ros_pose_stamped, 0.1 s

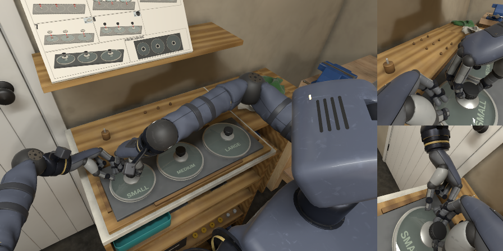R 443 193 81, 0 0 -100, 88 48 0, 23, tips 10 28 124, 25 65 125, 7 66 125, -10 40 58, -21 41 53. L 482 238 57, -47 -47 -75, -69 72 -1, 9, tips 15 -35 125, 23 -58 125, 6 -59 126, -10 -40 66, -21 -39 59. Base. Camera 11 306 671, 59 -43 -68, -55 -84 5
right_pose: {position: {x: 0.4431, y: 0.1927, z: 0.0814}, orientation: {x: -0.509, y: -0.861, z: 0.001, w: 0.002}}
right_gripper: {position: 0.0230}
right_thumb: {thumb_x: 0.0097, thumb_y: 0.0276, thumb_z: 0.1237}
right_index: {index_x: 0.0246, index_y: 0.0654, index_z: 0.1247}
right_middle: {middle_x: 0.0066, middle_y: 0.0658, middle_z: 0.1255}
right_ring: {ring_x: -0.0098, ring_y: 0.0400, ring_z: 0.0583}
right_little: {little_x: -0.0213, little_y: 0.0408, little_z: 0.0528}
left_pose: {position: {x: 0.4821, y: 0.2383, z: 0.0573}, orientation: {x: 0.348, y: -0.867, z: 0.138, w: 0.329}}
left_gripper: {position: 0.0085}
left_thumb: {thumb_x: 0.0152, thumb_y: -0.0351, thumb_z: 0.1246}
left_index: {index_x: 0.0235, index_y: -0.0581, index_z: 0.1254}
left_middle: {middle_x: 0.0064, middle_y: -0.0591, middle_z: 0.1255}
left_ring: {ring_x: -0.0096, ring_y: -0.0398, ring_z: 0.0659}
left_little: {little_x: -0.0212, little_y: -0.0393, little_z: 0.0594}
base: {forward: 0.0000, left: 0.0000, turn_left: 0.000}

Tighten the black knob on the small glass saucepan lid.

right_pose: {position: {x: 0.4443, y: 0.1928, z: 0.0823}, orientation: {x: -0.581, y: -0.814, z: 0.000, w: 0.001}}
right_gripper: {position: 0.0085}
right_thumb: {thumb_x: 0.0212, thumb_y: 0.0581, thumb_z: 0.1121}
right_index: {index_x: 0.0221, index_y: 0.0540, index_z: 0.1212}
right_middle: {middle_x: 0.0055, middle_y: 0.0495, middle_z: 0.1185}
right_ring: {ring_x: -0.0104, ring_y: 0.0410, ring_z: 0.0575}
right_little: {little_x: -0.0213, little_y: 0.0417, little_z: 0.0511}
left_pose: {position: {x: 0.4795, y: 0.2370, z: 0.0516}, orientation: {x: 0.348, y: -0.866, z: 0.133, w: 0.333}}
left_gripper: {position: 0.0102}
left_thumb: {thumb_x: 0.0152, thumb_y: -0.0349, thumb_z: 0.1247}
left_index: {index_x: 0.0236, index_y: -0.0585, index_z: 0.1259}
left_middle: {middle_x: 0.0063, middle_y: -0.0622, middle_z: 0.1279}
left_ring: {ring_x: -0.0096, ring_y: -0.0398, ring_z: 0.0667}
left_little: {little_x: -0.0210, little_y: -0.0394, little_z: 0.0594}
